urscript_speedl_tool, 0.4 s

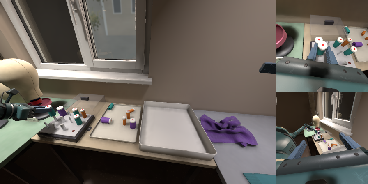R 251 63 143, -87 7 49, 48 -17 86, 110. L -519 346 408, 31 57 76, 92 2 -39, 28. Base. Camera 493, 0 50 87, 100 0 0

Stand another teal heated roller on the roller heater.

speedl(in_tool([0.000, 0.000, 0.000, 0.00, 0.00, 0.00]), a=5) # right
rq_move(0) # right
speedl(in_tool([-0.065, 0.000, 0.046, 0.00, 0.00, 0.00]), a=5) # left
rq_move(255) # left
set_base([0.000, 0.000, 0.000])
